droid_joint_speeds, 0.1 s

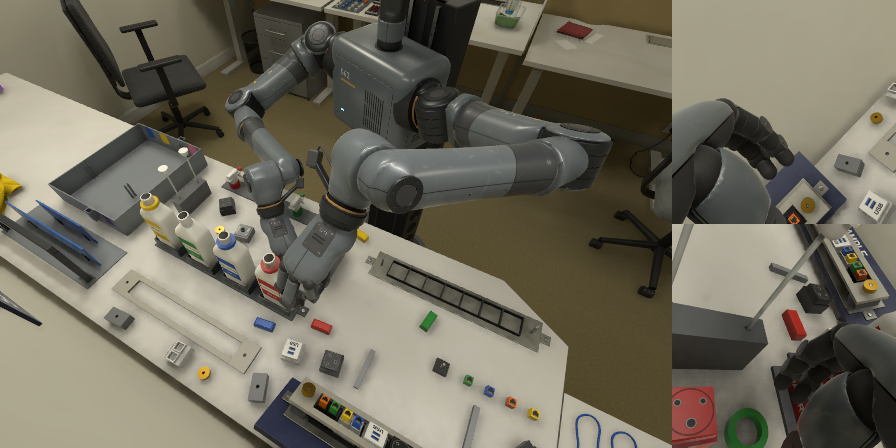R joints 59 25 -65 104 59 -62 10, 482 155 63, 0 -1 -100, 26 97 -1, 54, tips 17 11 124, 27 82 125, 6 82 125, -13 40 66. L joints 81 104 -63 101 -89 71 -149, 548 357 313, -1 0 -100, -98 -19 1, 54, tips 17 -11 124, 27 -82 125, 6 -82 125, -13 -40 67. Torso joints 574. Base. Camera 668 582 794, -37 -48 -79, -79 62 0

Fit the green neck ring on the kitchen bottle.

[-0.04, -0.02, -0.04, -0.02, -0.06, 0.04, 0.00, 0.44, 0.000, 0.000, 0.000, 0.000, 0.000, 0.000, 0.000, 0.000, 0.000, 0.000, 0.000, 0.000, 0.00, 0.00, 0.00, 0.00, 0.00, 0.00, 0.00, 0.43, 0.000, 0.000, 0.000, 0.000, 0.000, 0.000, 0.000, 0.000, 0.000, 0.000, 0.000, 0.000, -0.001, 0.000, 0.000, 0.00]
